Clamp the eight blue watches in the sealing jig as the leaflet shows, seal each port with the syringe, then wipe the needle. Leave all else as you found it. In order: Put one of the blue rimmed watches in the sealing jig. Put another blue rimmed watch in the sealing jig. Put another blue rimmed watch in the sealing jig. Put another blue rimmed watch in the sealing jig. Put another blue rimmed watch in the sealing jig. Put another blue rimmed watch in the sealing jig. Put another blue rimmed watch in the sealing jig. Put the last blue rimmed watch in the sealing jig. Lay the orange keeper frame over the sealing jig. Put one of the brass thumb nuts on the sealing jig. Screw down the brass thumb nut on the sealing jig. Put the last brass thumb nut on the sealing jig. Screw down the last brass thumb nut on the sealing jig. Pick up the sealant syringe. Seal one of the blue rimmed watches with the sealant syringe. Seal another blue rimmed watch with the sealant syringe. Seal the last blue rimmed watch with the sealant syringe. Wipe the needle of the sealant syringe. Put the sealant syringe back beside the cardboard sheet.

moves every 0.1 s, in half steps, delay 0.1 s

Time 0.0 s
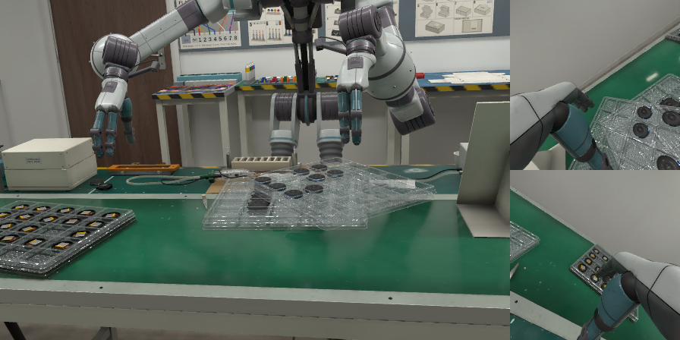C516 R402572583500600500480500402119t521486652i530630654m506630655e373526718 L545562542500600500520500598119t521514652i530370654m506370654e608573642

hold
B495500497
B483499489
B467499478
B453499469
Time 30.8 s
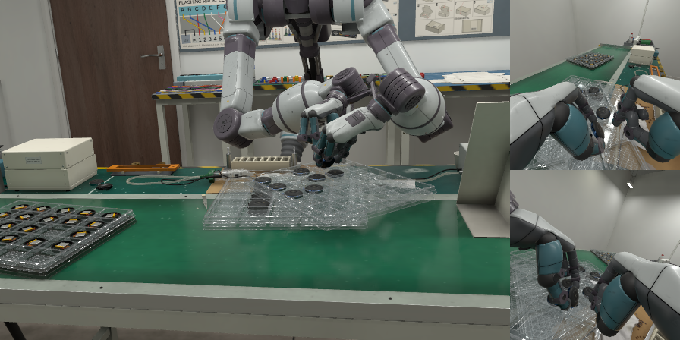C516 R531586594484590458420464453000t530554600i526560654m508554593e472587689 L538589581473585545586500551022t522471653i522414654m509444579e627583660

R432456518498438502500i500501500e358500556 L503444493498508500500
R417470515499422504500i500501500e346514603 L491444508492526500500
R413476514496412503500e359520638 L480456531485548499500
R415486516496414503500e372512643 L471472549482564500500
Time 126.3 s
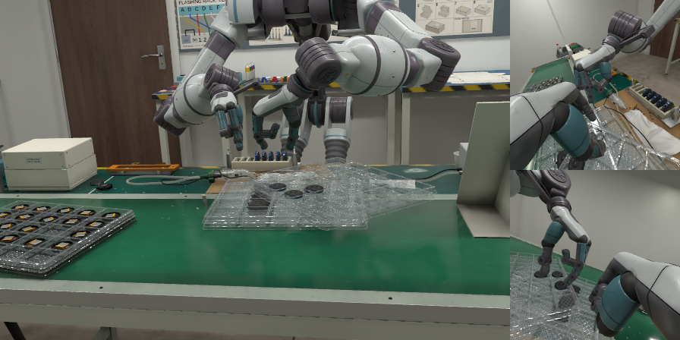C516 R481578580517589458477462410000t530554600i526559653m508554593e416579721 L505576570502595530598504480027t521475653i522409655m509446593e614536614

R578524396500568500500e611486348 L532526379518422500500
R570530406500562500500e622484368 L533528383518424498500
R555536431500546500500e608492408 L526530401514434499500
R533534461500528502500e571498450 L518536429508452500500
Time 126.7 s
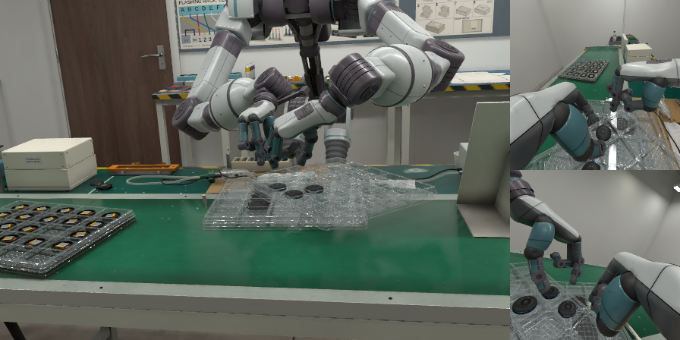C516 R495584560499590455439464429000t530554600i526559653m508554593e437578692 L511581545484589542594501534027t521475653i522409655m509446593e616536615

R513532483500514502500e537504482 L508540460504472499500
R503516493 L501530484500488500500
L498520498
R500502500
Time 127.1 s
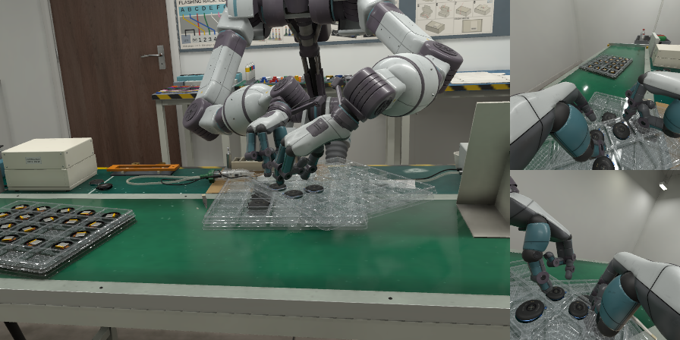C516 R498589557495590456433464435000t530554600i526559653m508554593e447577686 L512587538477588542587499550027t521475653i522409655m509446593e616538616

hold
L500500500
hold
hold
R500510498 L500506500
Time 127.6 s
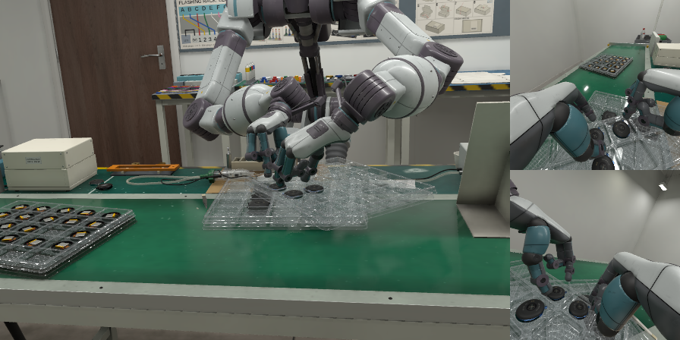C516 R498589557495590456433464435000t530554600i526559653m508554593e448578686 L512588538477588541587500550027t521475653i522409655m509446593e616539616

R499520494 L500512500
R499524494 L500518500
R499518496 L500516498
R502512500 L500512498
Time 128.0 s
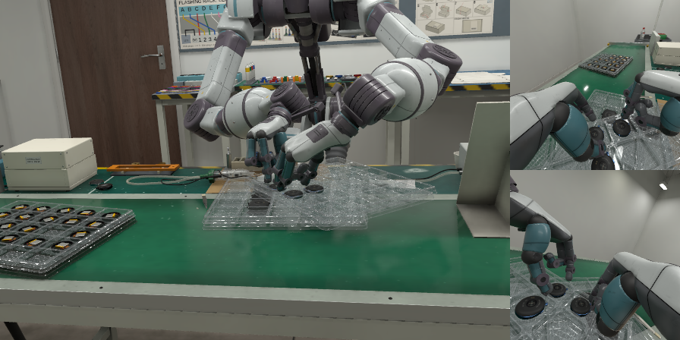C516 R497592556495590456433464435000t530554600i526559653m508554593e448578687 L512591538477588541587500550027t521475653i522409655m509446593e616539617

R506506499 L500508500
R508504498 L500508502
R510502498
R508502498 L500510500
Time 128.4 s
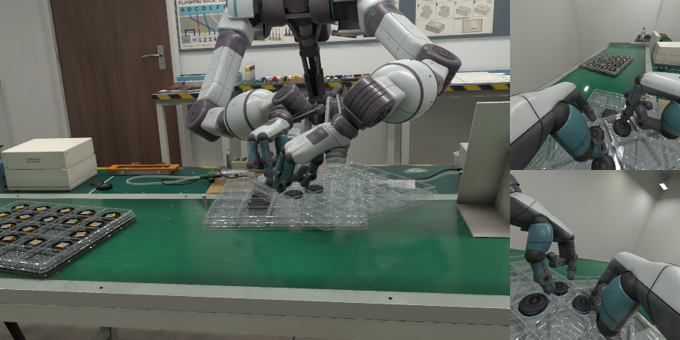C516 R499594555495590456433464435000t530554600i526559653m508554593e449579687 L512591538476588541587500550027t521475653i522410655m509446593e615540617

hold
R496502499i500502501
R490502500i499502501 L502508502i499498500
R492504500
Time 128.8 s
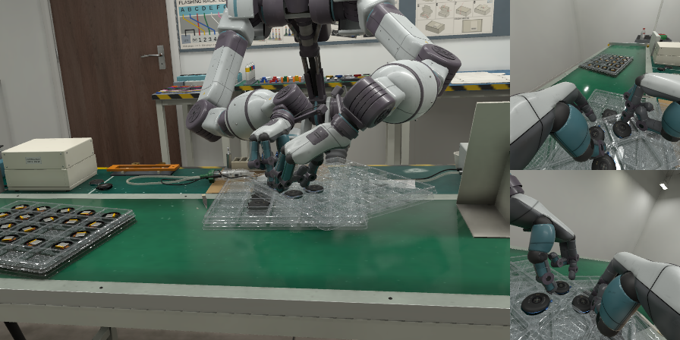C516 R499594555495590456433464435000t530554600i526560654m508554593e450579687 L512592538476588540587501550026t521475653i522410655m509446593e615540617

R496506499i500499500
Li499498500
R500504502
R501502504
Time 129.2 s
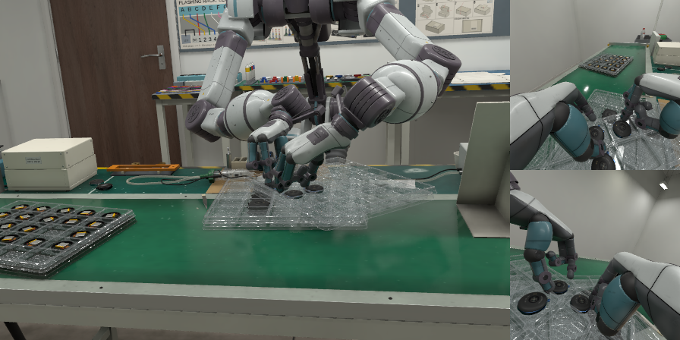C516 R498594555495590456433464435000t530554600i526560654m508554593e449579687 L512592538476588540587501550027t521475653i522410654m509446593e615540617

R499502504e494498499
R498498502i500499500
R500492500
R502488498 Li499498501
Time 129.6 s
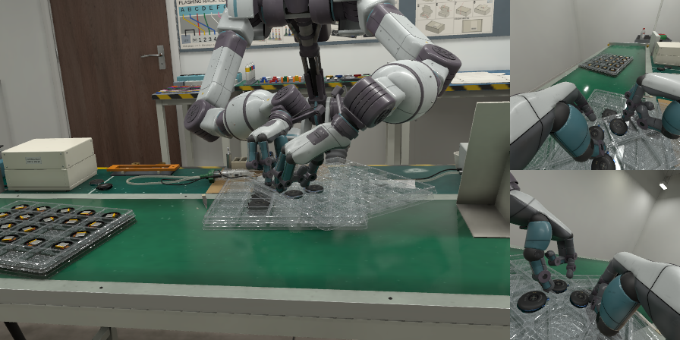C516 R498594556495590456433464435000t530554600i526560654m508554593e448579687 L512592538476588540587501550027t521475653i522409654m509446593e615540617

R500486498
R500490500
hold
R500500498
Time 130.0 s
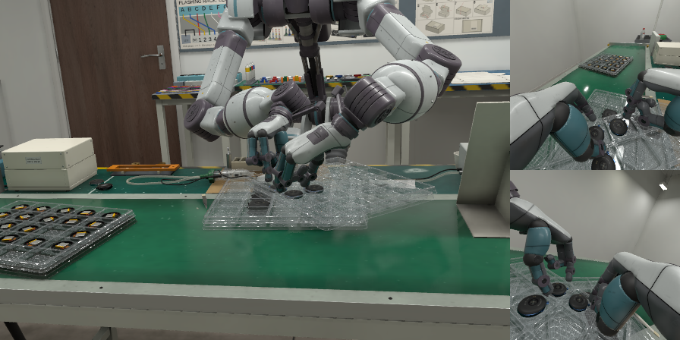C516 R498591557495590456433464435000t530555600i526560654m508554593e448579687 L512591538476588540587501550027t521475653i522410655m509446593e615540617

hold
hold
Li498498500
R500502498
hold
Li499497500
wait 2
R500506498
R502510498
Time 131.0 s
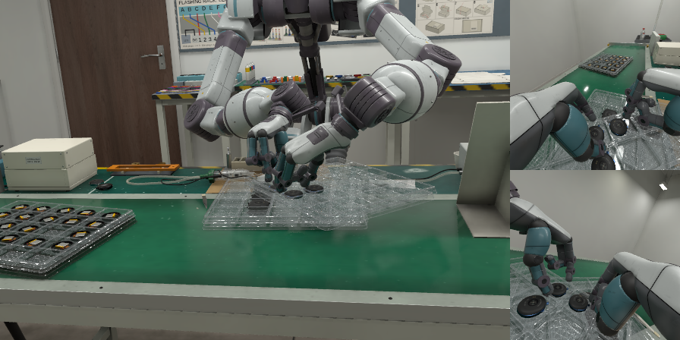C516 R498592556495590456433464435000t530555600i526560654m508554593e448578687 L512591538476588541587501550027t521475653i522409655m509446593e615540617

R502514500
R502512500
R500510500
R498508500
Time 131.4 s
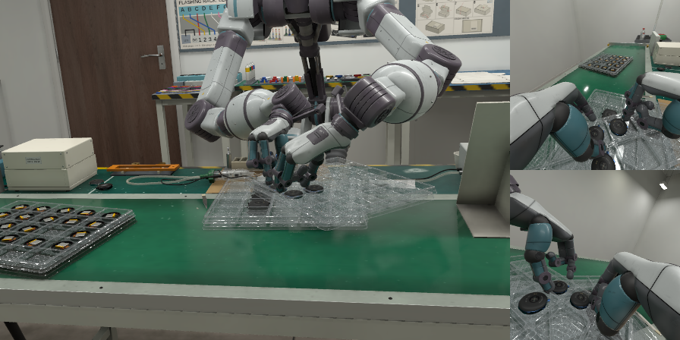C516 R498594556495590456433464435000t530555600i526560654m508554593e449579687 L512591538476588541587501550027t521475653i522409655m509446593e615540617

R498508500
R498506500
R498504498i500499500
hold
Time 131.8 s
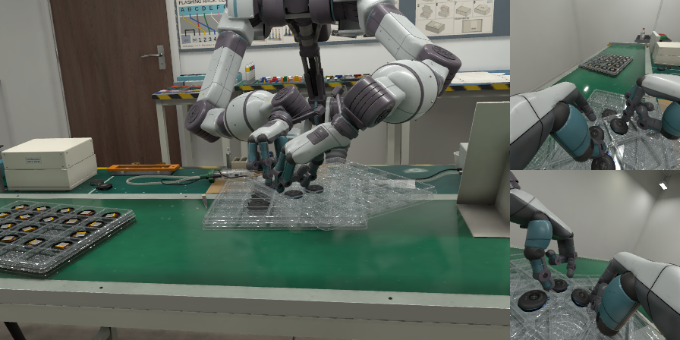C516 R498595557495590456433464435000t530555600i526560654m508554593e449580688 L512591538476588540587501550027t521475653i522409655m509446593e615540617

hold
hold
hold
R504504499500506500500
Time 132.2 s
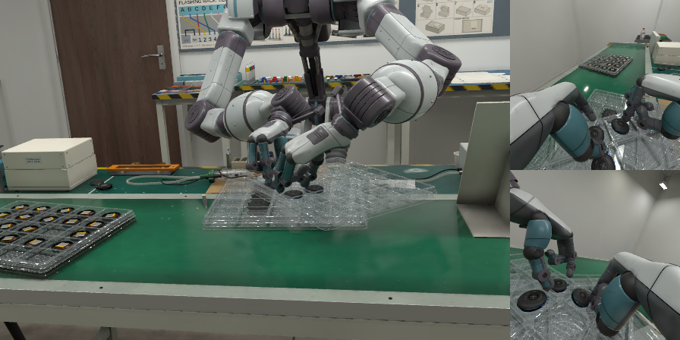C516 R498595557495590456433464435000t530554600i526559654m508554593e449580688 L512591538476588540587501550027t521475653i522409655m509446593e615540617

R508504500500512500500
R515504501500516500500e532500485
R516504501500522500500e539498480
R516504499500524500500
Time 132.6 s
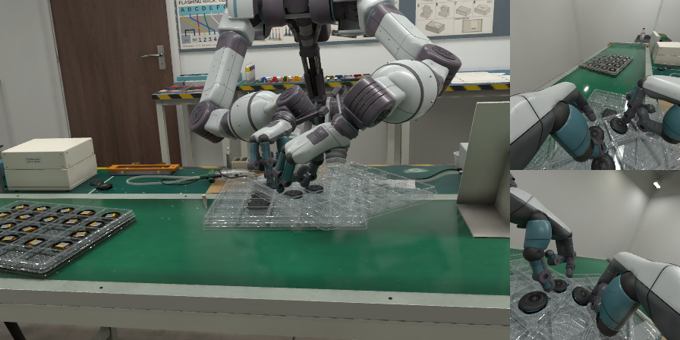C516 R499595557492589456429464440000t530554600i526560654m508554593e452580687 L512591538476588540587501550027t521475653i522409655m509446593e615540617

R518504496502522502500
R515504493502520502500
R514504487500518500500
R511504485500512500500
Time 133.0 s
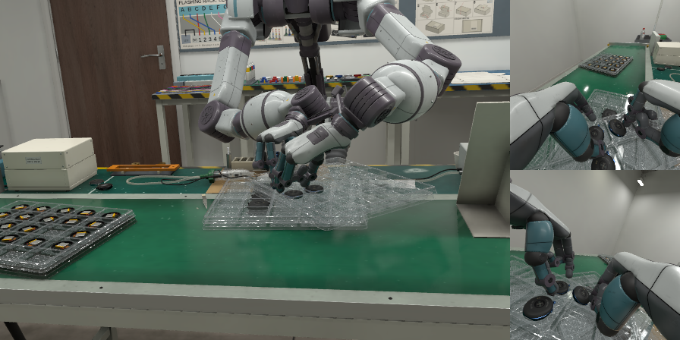C516 R502595557485589458421464451000t530554600i526560654m508554593e462579682 L512591538476588540587501550027t521475653i522409655m509446593e615540617

R511504483
R507504484
R507504486
R506504489
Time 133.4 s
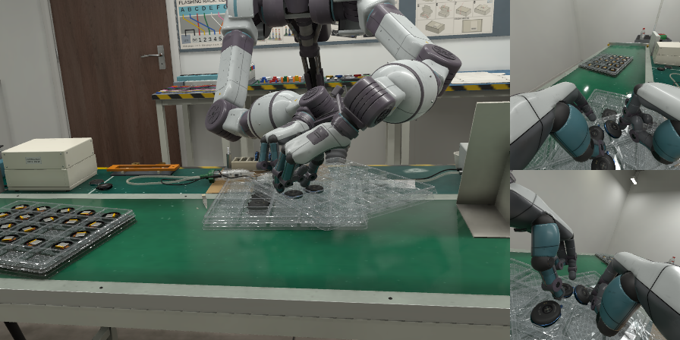C516 R504595554483589459418464456000t530554600i526560654m508554593e467578679 L512591538476588540587501550027t521475653i522409655m509446593e615540617

R504504489
hold
hold
R500502498500502500500
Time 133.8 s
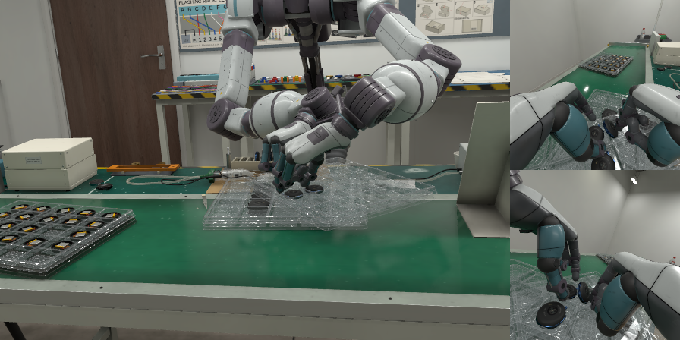C516 R505595552483589459418464456000t530554600i526560654m508554593e468578678 L512591538476588540587501550027t521475653i522409655m509446593e615540617

hold
hold
R502502500
R502502502i500500499
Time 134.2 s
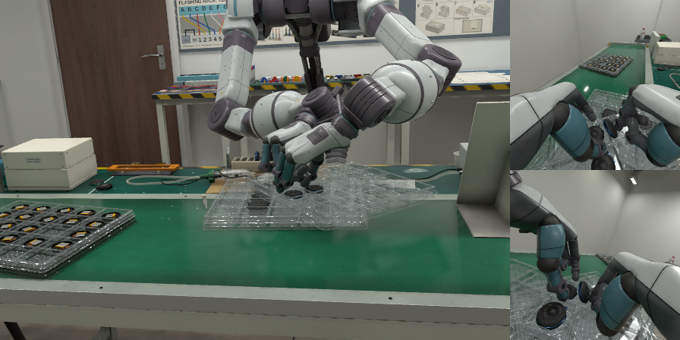C516 R505595552482589459418464456000t530554600i526560654m508554593e469577678 L512591538476588541587501550027t521475653i522409655m509446593e615540617

R504502501
R504502501
Ri500501500
Ri500502501
